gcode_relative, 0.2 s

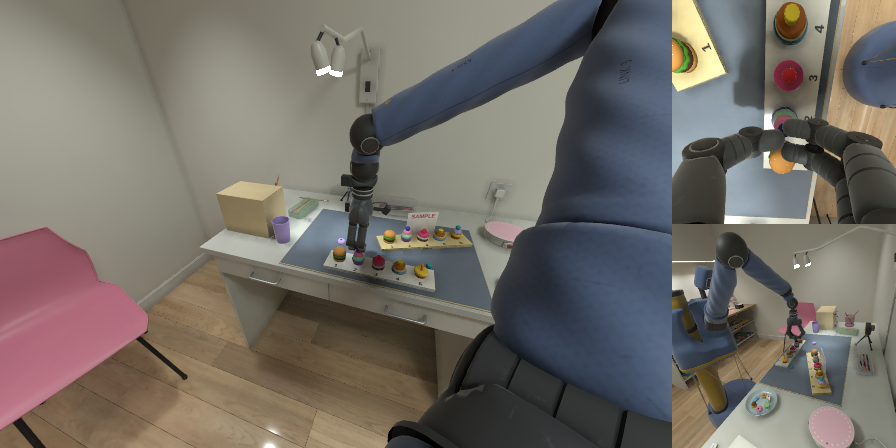R 554 -481 90, 0 0 -100, -57 82 0, 0, tips 0 -11 159, 15 8 160, -15 8 160. Base. Head -37 31. Camera 125 -61 534, 68 -52 -52, -60 -80 0

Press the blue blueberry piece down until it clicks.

G91 G1 X-3.0 Y4.3 Z-5.6
M100 (thumb) 0.0 0.4 -1.5
M100 (index) 0.0 -3.0 -1.5
M100 (middle) 0.0 -1.6 -0.5
